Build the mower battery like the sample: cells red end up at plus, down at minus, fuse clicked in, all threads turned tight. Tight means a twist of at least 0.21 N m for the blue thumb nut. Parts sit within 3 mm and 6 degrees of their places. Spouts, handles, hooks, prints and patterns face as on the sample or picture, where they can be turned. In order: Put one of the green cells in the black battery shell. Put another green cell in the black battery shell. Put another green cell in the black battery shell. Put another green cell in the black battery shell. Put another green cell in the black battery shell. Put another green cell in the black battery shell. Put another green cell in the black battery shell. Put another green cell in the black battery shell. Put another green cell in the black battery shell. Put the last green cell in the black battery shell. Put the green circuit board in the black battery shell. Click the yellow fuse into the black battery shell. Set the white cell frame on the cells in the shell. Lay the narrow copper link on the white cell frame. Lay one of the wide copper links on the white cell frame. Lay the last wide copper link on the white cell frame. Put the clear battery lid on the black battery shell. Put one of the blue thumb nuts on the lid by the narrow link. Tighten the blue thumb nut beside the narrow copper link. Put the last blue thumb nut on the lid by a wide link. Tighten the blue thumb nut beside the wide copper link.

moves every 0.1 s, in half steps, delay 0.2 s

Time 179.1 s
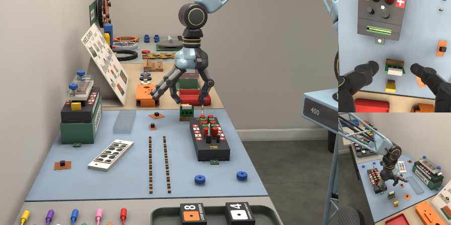C520 R517617601497600494401497487060t500458676i530625657m500541678r470624658e611480622

R497510507
hold
hold
hold
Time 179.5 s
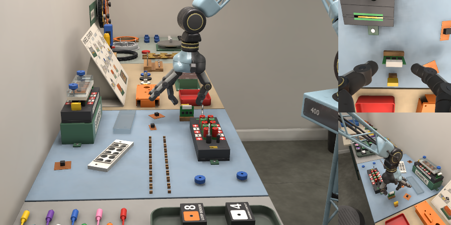C520 R515620606496600500400496496062t500457676i530625657m500541678r470624658e608479619

R500508498
R500516500
R500524500
R500526500
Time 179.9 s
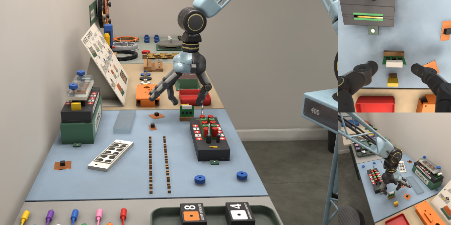C520 R515621605496600500400496496062t500457676i530625657m500541678r470624658e607479619

R500522498
R500516498
hold
hold
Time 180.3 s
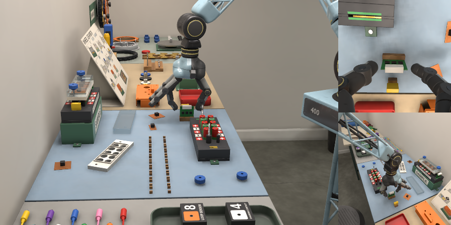C520 R515626605496600500400496496062t500457676i530625657m500541678r470624658e605481620

R500500500
Rt500504500m500496500
Rt500505500m500495500
Rt500505500m500495500
Rt500505500m500495500
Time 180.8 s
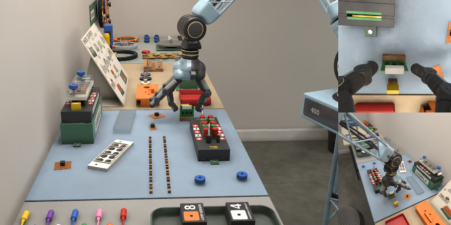C520 R515627605496600500400496496059t500458676i530625657m500540678r470624658e604482620

Rt500505500m500495500
Rt500505500m500495500
Rt500505500m500495500
Rt500503499i500499501m500494498
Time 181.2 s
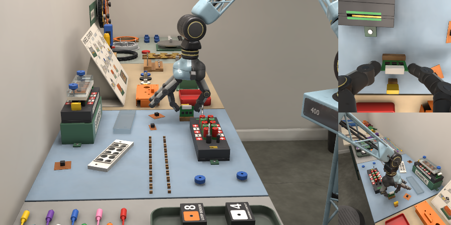C520 R515627605496600500400496496048t500463676i530625657m500534678r470624658e604482620

Rt500508498i500494505m500486496r500497502
Rt500513496i500493506m500478493r500493506
R500496500t500515496i500493506m500478494r500490508
R500492500t500516496i500492506m500478494r500492506
R503482497t500515496i500492506r500494504
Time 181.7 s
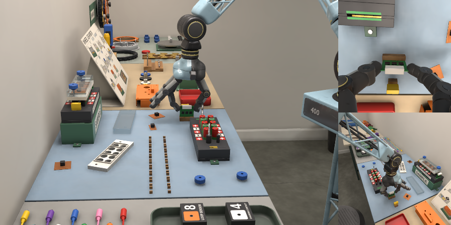C520 R515627605496600500400496496045t500464676i530620661m500533678r470619662e604482620

R506472490i500492506r500497502e517486492
R515462478i500492505m500477493e525478482
R526456459i500492505e530466469
R538460442e530458454
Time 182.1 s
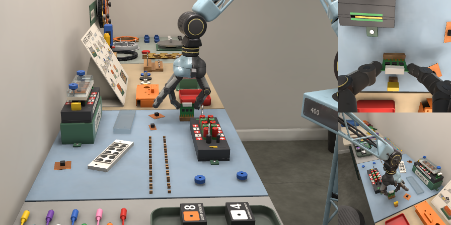C520 R516624605496600500400496496044t500465676i530612667m500533678r470606671e606480619

R547468426i500493504r500502498e529456448
R547484426e522464452
R539496438e512474462
R527504457e503488479
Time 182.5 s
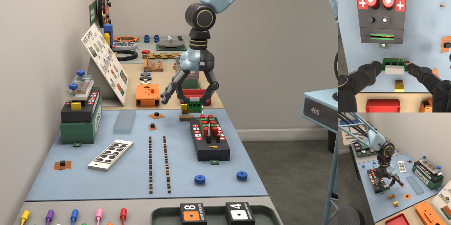C520 R522616594495600500400495496044t500465676i530604672m500532678r470605672e612472611

R513508476i500498501
R506508490
R502504498
hold
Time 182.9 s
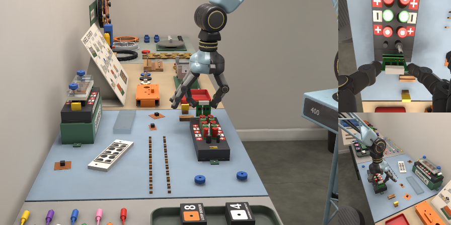C520 R528616584496600500400496496044t500465676i530600675m500532678r470602674e614468605

hold
R500502500500500498500
R500504500
hold
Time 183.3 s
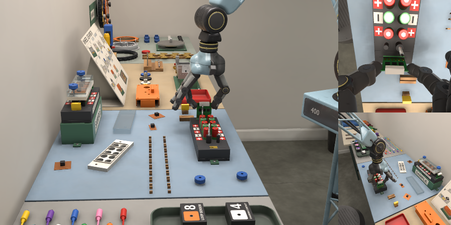C520 R529616584496600500400496496044t500465676i530599675m500532678r470602674e613468605

hold
hold
R500506500
R500510500
hold
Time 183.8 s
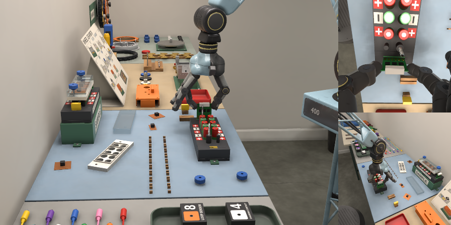C520 R529617584497600500400497496044t500465676i530599675m500532678r470602674e613469606

hold
hold
R500504500
R500508500
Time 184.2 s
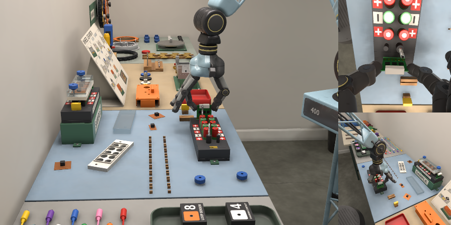C520 R529618584497600500400497496044t500465676i530599675m500532678r470602674e612469606

R500514500
R500516500
R500514500
R500510500t500511497i500499500m500483495r500505497
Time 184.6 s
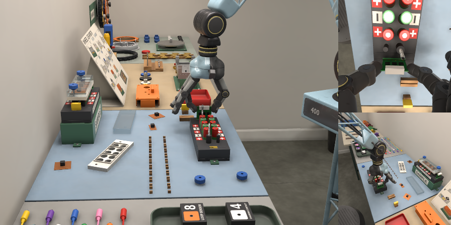C520 R529620584497600500400497496044t500465676i530599675m500532678r470602674e611470607

R500506500t500504499m500494499r500502499
Rt500499500i500501500m500501500r500501500
R500500500498500500500i500501500r500499500
Rt500499500
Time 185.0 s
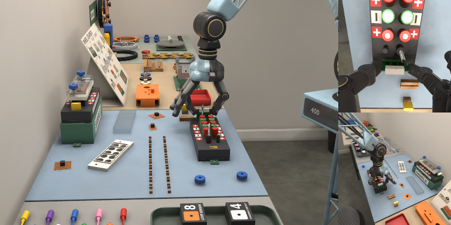C520 R529622584497600500400497496045t500464676i530597675m500533678r470603674e609471607

Rt500499500m500501500r500498501
Rt500497500i500504497m500503500r500501500
Rt500495500m500504500
Rt500496500m500503500r500503499
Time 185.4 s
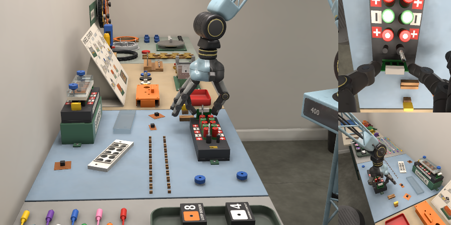C520 R529622584496600499400496496049t500463676i530599675m500535678r470601674e609471608

Rt500498500i500512493r500511492
R500496500i500516490r500516488
R500478500i500517488r500513490
R500458502i500512491r500511492
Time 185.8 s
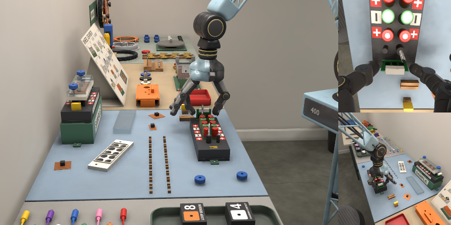C520 R529622584496600499400496496056t500460676i530608670m500538678r470605672e609471608

R497464513i500508493r500515487e526490496
R490482529r500514489e513504513
R480500554500500500500r500510492e503518532
R472502574t500501500i500503497m500499500e503524540
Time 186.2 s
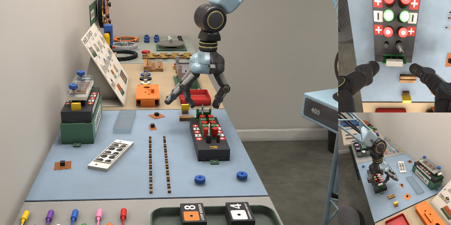C520 R528616586496600499400496496056t500460676i530623659m500538678r470617664e613468606

R467504590t500505500m500495500e501532549
R464508601500498502500e498536552
R462514603t500505500m500495500e494540555
R465520598502500502500t500505500m500496500e491542551
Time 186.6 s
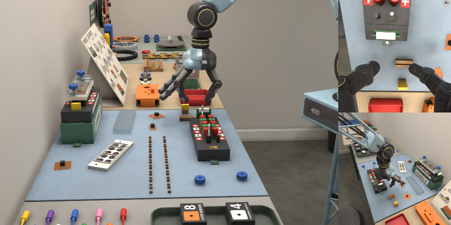C520 R523616601496600499400496496051t500461676i530620661m500536678r470623658e614473614

R469526581502500502500i500504496m500495499r500501499e487540542
R477528561t500501500i500505496m500499500r500502498e487532532
R485524534t500502500m500497500e488520519
R494518518502500502500t500507499i500502498m500490498r500499500e492512510
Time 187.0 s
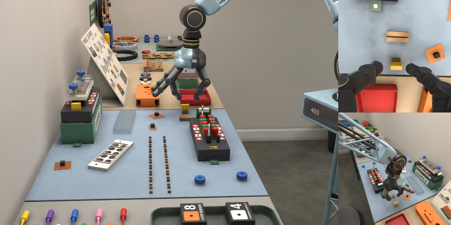C520 R516621620496600499400495495041t500466676i530620661m500531677r470623659e612482624

Rt500502500i500503497m500498500r500502498
R500502500t500499500i500504497m500502500r500504496
Rm500506501r500503497
Ri500504496r500503497
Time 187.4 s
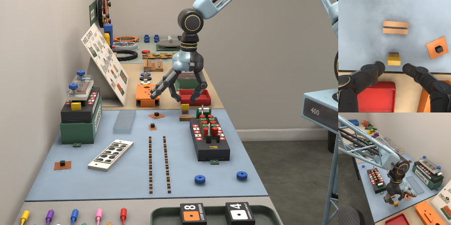C520 R515624623495600500400495495033t500470675i530620661m500526677r470620661e611486628

Ri500501499r500503497
R502504500r500503497
R500510500
R500518500500502500500r500503497
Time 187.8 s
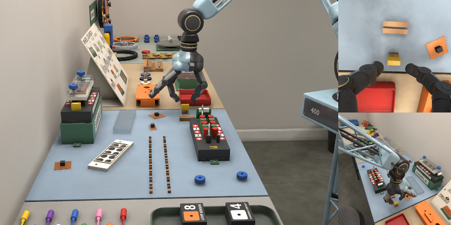C520 R514624623495600500400495495040t500467676i530625657m500530678r470619662e611485627

R500524500r500507494
R500526500
R500520500
R500512500t500503500m500498500
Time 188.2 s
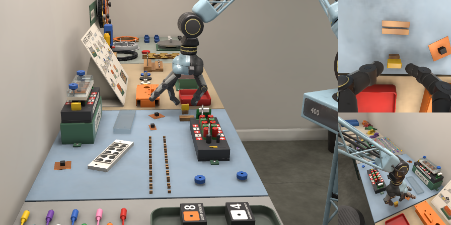C520 R515628623495600500400495496040t500467676i530624657m500531678r470620662e609487628

Rt500504500m500496500
hold
Rt500504500m500496500
Rt500504500m500496500
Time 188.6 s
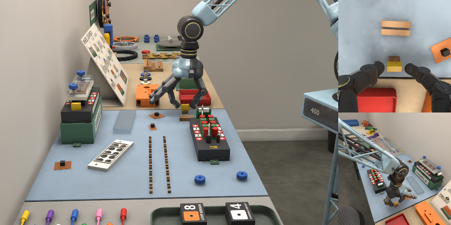C520 R514630623495600500400495496036t500470675i530624657m500528678r470625657e607488629

Rt500504500
Rt500504501m500496501
Rt500504500m500496500
Rt500504499m500493498r500499500
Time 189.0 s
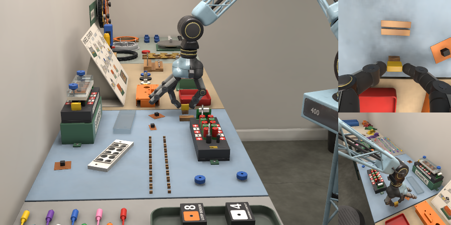C520 R514630623495600500400495496027t500474676i530624657m500524678r470625657e608488629

Rt500516494i500494505m500475490r500496503
Rt500526488i500493506m500460479r500493506
Rt500530485i500493506m500456475r500492506
R500496500t500531485i500492506m500455475r500492506
R500490500t500530486i500492506r500492506
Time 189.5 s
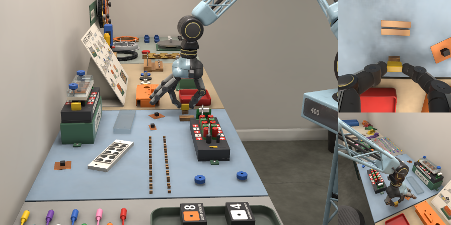C520 R514630623495600500400495496023t500476675i530621660m500522677r470621660e608488629

R502472498i500492506r500492505
R503448493i500492505r500492505e524478486
R504422483i500492505r500492505e535464473
R505402468i500493504r500492505e540452460
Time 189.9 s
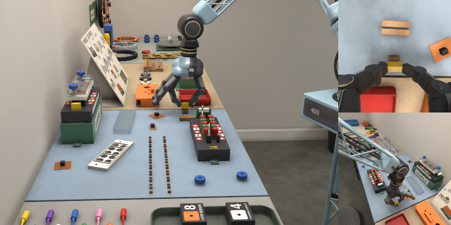C520 R514628623495600500400495496022t500477675i530612667m500522677r470612667e609486628

R509392451i500493504r500492505e542442443
R512390436i500494503r500492504e542440435
R513398421e539442427
R515408406i500496502r500496502e534444424
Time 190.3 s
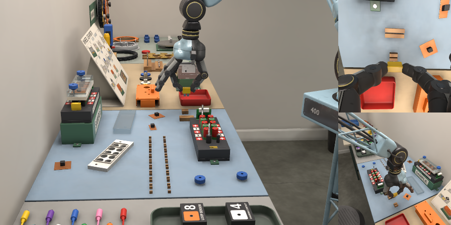C520 R516610617494600500400494496022t500477675i530603673m500522677r470602673e616477620

R519424393e529448421
R521438384i500496501r500498501e525454420
R521456378e519460422
R522470372e512464426
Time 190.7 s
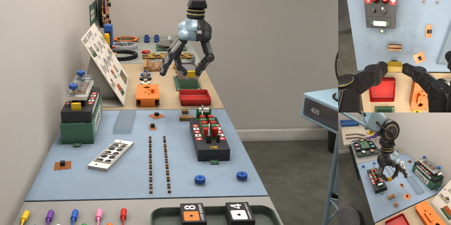C520 R519591600494600501400494495022t500477675i530598675m500522677r470596676e624465604

R523486367e505470431
R523502367e498476437
R521518370e487484443
R522534374e474492459
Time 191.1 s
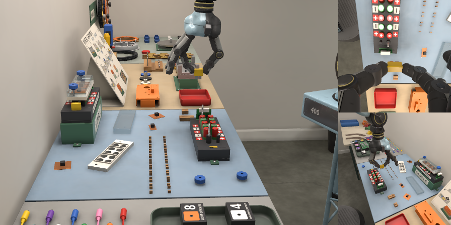C520 R523584574494600501400494495022t500477675i530595676m500522677r470595676e627457588

R520548382e457508502
R517558397e439524547
R515566412e420540572
R512574427e408550572
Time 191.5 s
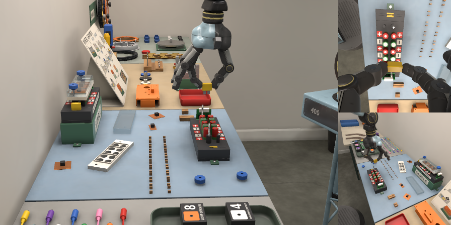C520 R528590549495600501400495495022t500477675i530595676m500522677r470595676e622456579

R510582436e398558565
R507586449e399554544
R507588459e408542511
R506574472e430526489
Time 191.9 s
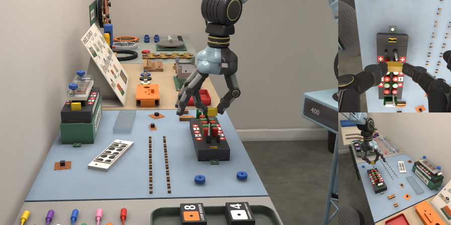C520 R530605534495600500400495496022t500477675i530595676m500522677r470595676e604465592

R505548485e456514488
R501524496e480506494
Re495502497
hold
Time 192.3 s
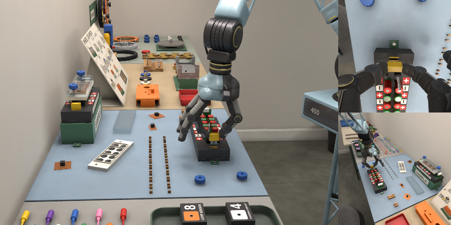C520 R531620527495600500400495495022t500477675i530595676m500522677r470595676e588471593

hold
hold
R500506500
R500512500
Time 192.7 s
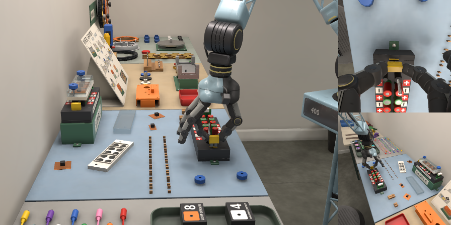C520 R531621527495600500400495496022t500477675i530595676m500522677r470595676e588471592

R500512500
hold
hold
R500506500
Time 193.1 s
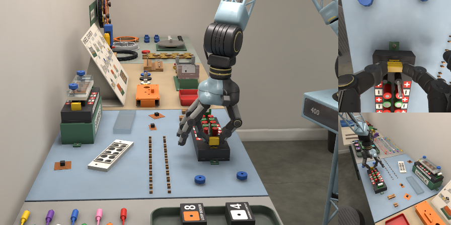C520 R531622527495600500400495495022t500477675i530595676m500522677r470595676e586472592

R500510500
R500516502
R500518502
R500520500
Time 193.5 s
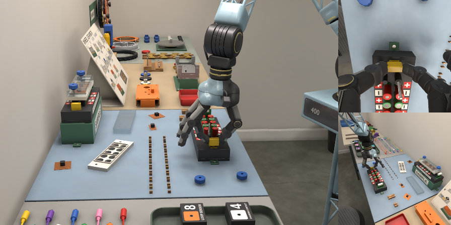C520 R531623527495600500400495496022t500477675i530595676m500522677r470595676e586472592

R500524500
R500526500
R500522500e482512502
Re482514502
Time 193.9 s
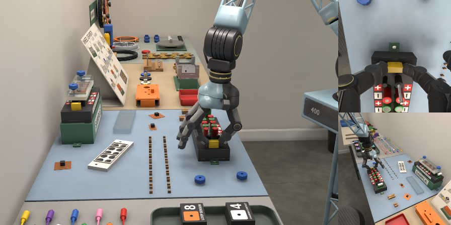C520 R531625527495600500400495495022t500477674i530595676m500522677r470595676e584473591

hold
R500522500
hold
hold
R500518500
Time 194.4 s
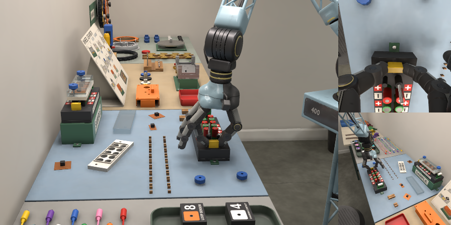C520 R531625527494600500400494495021t500478674i530595676m500522677r470595676e584473591

R500514500
R500508500
R500502500
R500500500
R500498500
R500498500
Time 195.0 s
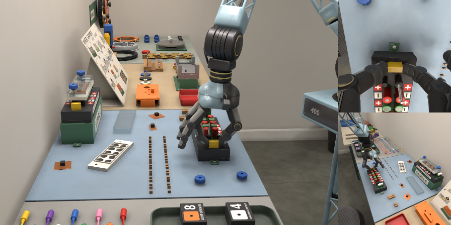C520 R531625527494600500400494495022t500477674i530595676m500522677r470595676e585473591

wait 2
Rt500516494m500476490
Rt500501500m500499500
Rt500499500m500500501
Rm500501500
Rt500500499
